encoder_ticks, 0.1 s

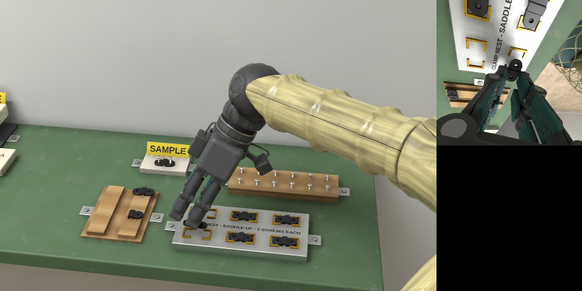R joints 103 27 72 86 -49 -72 -54, 762 35 858, -30 37 -88, -94 -27 21, 17. Torso joints 495. Camera -6 -358 1533, 77 34 -54, 41 -91 0
3225,2352,2867,3029,1496,1225,1431,17,495

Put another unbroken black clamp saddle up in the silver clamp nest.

3223,2354,2863,3029,1498,1225,1431,12,495
